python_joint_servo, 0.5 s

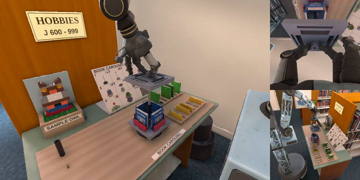R joints -21 12 -5 125 -29 60 44, 508 13 321, -7 -47 -88, 99 -16 0, 23, tips 0 -24 174, 30 95 176, 0 21 177, -30 98 175. Torso joints 550. Camera 182 450 499, 62 -66 -43, -74 -67 -5
arm.servo_j([-0.374, 0.202, -0.086, 2.185, -0.500, 1.041, 0.768])
arm.gripper.move(0.023)
arm.move_thumb(0.000, -0.024, 0.174)
arm.move_index(0.030, 0.095, 0.176)
arm.move_middle(0.000, 0.021, 0.177)
arm.move_ring(-0.030, 0.098, 0.175)
torso.move(0.550)

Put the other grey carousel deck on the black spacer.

arm.servo_j([-0.375, 0.252, -0.090, 2.211, -0.519, 0.972, 0.807])
arm.gripper.move(0.008)
arm.move_thumb(0.000, 0.004, 0.162)
arm.move_index(0.030, 0.096, 0.176)
arm.move_middle(0.000, -0.020, 0.155)
